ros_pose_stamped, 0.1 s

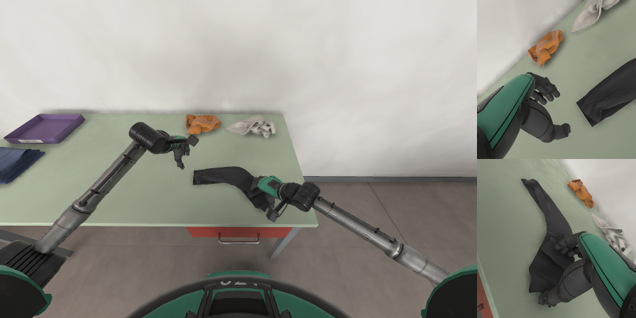R 404 -91 822, 11 9 -99, 79 60 14, 87, tips 15 -4 124, 21 98 126, 4 98 126, -12 98 122, -28 99 105. L 500 206 938, -1 0 -100, -100 0 1, 52, tips 15 -13 124, 21 -80 125, 4 -81 125, -13 -81 121, -28 -83 110. Base. Head 0 46. Camera 99 0 1389, 66 0 -75, 0 -100 0
right_pose: {position: {x: 0.4042, y: -0.0907, z: 0.8225}, orientation: {x: 0.445, y: 0.893, z: 0.065, w: 0.027}}
right_gripper: {position: 0.0873}
right_thumb: {thumb_x: 0.0147, thumb_y: -0.0045, thumb_z: 0.1242}
right_index: {index_x: 0.0210, index_y: 0.0979, index_z: 0.1256}
right_middle: {middle_x: 0.0040, middle_y: 0.0979, middle_z: 0.1255}
right_ring: {ring_x: -0.0123, ring_y: 0.0980, ring_z: 0.1218}
right_little: {little_x: -0.0279, little_y: 0.0987, little_z: 0.1053}
left_pose: {position: {x: 0.5001, y: 0.2060, z: 0.9382}, orientation: {x: 0.707, y: -0.707, z: -0.004, w: 0.002}}
left_gripper: {position: 0.0524}
left_thumb: {thumb_x: 0.0153, thumb_y: -0.0129, thumb_z: 0.1242}
left_index: {index_x: 0.0209, index_y: -0.0801, index_z: 0.1250}
left_middle: {middle_x: 0.0040, middle_y: -0.0807, middle_z: 0.1249}
left_ring: {ring_x: -0.0128, ring_y: -0.0806, ring_z: 0.1214}
left_little: {little_x: -0.0277, little_y: -0.0833, little_z: 0.1096}
base: {forward: 0.0000, left: 0.0000, turn_left: 0.000}
head: {pan: -0.001, tilt: 0.799}

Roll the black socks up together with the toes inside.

right_pose: {position: {x: 0.4034, y: -0.0907, z: 0.8201}, orientation: {x: 0.445, y: 0.893, z: 0.065, w: 0.027}}
right_gripper: {position: 0.0876}
right_thumb: {thumb_x: 0.0148, thumb_y: -0.0045, thumb_z: 0.1242}
right_index: {index_x: 0.0209, index_y: 0.0981, index_z: 0.1256}
right_middle: {middle_x: 0.0041, middle_y: 0.0981, middle_z: 0.1255}
right_ring: {ring_x: -0.0122, ring_y: 0.0982, ring_z: 0.1218}
right_little: {little_x: -0.0279, little_y: 0.0980, little_z: 0.1058}
left_thumb: {thumb_x: 0.0153, thumb_y: -0.0123, thumb_z: 0.1243}
left_index: {index_x: 0.0209, index_y: -0.0805, index_z: 0.1247}
left_middle: {middle_x: 0.0041, middle_y: -0.0808, middle_z: 0.1249}
left_ring: {ring_x: -0.0134, ring_y: -0.0805, ring_z: 0.1215}
left_little: {little_x: -0.0276, little_y: -0.0832, little_z: 0.1097}
base: {forward: 0.0002, left: -0.0002, turn_left: 0.000}
head: {pan: 0.000, tilt: 0.799}
